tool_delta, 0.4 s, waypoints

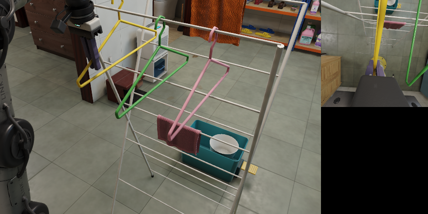R -178 338 669, 8 99 13, 85 0 -52, 7. Camera 1498, 2 58 81, 100 -3 0

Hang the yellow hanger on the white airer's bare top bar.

R473500521500493500493
